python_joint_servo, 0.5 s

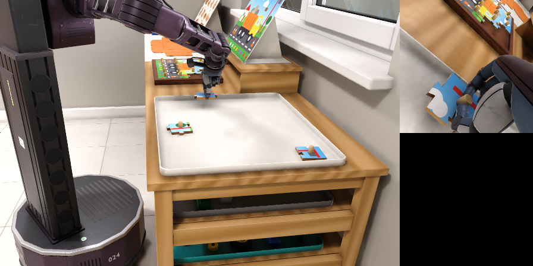R joints 80 102 -105 103 126 -48 -74, 317 -410 779, 0 0 -100, 60 80 0, 3, tips 15 27 90, 16 48 92, 5 37 54, -9 34 49, -18 34 45. Torso joints 557. Base. Camera -456 -1192 1161, 62 65 -43, 73 -68 2
arm.servo_j([1.405, 1.778, -1.835, 1.790, 2.194, -0.846, -1.299])
arm.gripper.move(0.003)
arm.move_thumb(0.015, 0.027, 0.090)
arm.move_index(0.016, 0.048, 0.092)
arm.move_middle(0.005, 0.037, 0.054)
arm.move_ring(-0.009, 0.034, 0.049)
arm.move_little(-0.018, 0.034, 0.045)
torso.move(0.557)
base.move(0.000, 0.000, 0.000)

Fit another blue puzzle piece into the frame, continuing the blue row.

arm.servo_j([1.305, 1.634, -1.639, 2.068, 1.439, -0.630, -0.024])
arm.gripper.move(0.000)
arm.move_thumb(0.015, 0.031, 0.088)
arm.move_index(0.016, 0.045, 0.090)
arm.move_ring(-0.009, 0.035, 0.048)
arm.move_little(-0.018, 0.034, 0.044)
